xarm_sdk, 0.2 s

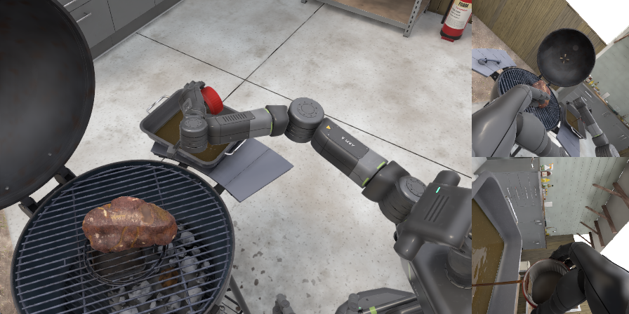R 554 -648 146, -56 -61 -57, 49 -79 37, 83, tips 15 -8 124, 21 90 125, 4 91 125, -13 87 122, -28 85 109. L 452 38 317, -17 -97 -19, -99 17 4, 96, tips 15 12 123, 21 -106 124, 4 -106 125, -13 -107 122, -28 -104 102. Camera 627 254 971, -12 -63 -77, -98 18 0
right.set_servo_cartesian([553.9, -647.9, 146.1, 146.9, 47.3, 6.0])
right.set_gripper_position(738)
right.move_thumb(15.0, -7.9, 124.1)
right.move_index(20.5, 90.1, 125.2)
right.move_middle(4.1, 90.8, 125.5)
right.move_ring(-12.5, 86.7, 122.1)
right.move_little(-27.9, 84.9, 109.3)
left.set_servo_cartesian([452.1, 37.6, 317.5, 167.1, -79.0, -86.9])
left.set_gripper_position(850)
left.move_thumb(15.0, 12.0, 123.1)
left.move_index(21.1, -105.6, 124.2)
left.move_middle(4.0, -106.2, 125.3)
left.move_ring(-12.6, -106.9, 121.5)
left.move_little(-28.1, -104.4, 102.2)

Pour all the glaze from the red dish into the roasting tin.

right.set_servo_cartesian([560.0, -644.4, 147.2, 141.8, 54.5, 2.0])
right.set_gripper_position(605)
right.move_thumb(13.6, 17.4, 127.2)
right.move_index(20.8, 71.7, 124.4)
right.move_middle(4.8, 79.4, 124.3)
right.move_ring(-12.3, 83.2, 121.7)
left.set_servo_cartesian([451.7, 37.6, 317.8, 167.1, -79.0, -86.9])
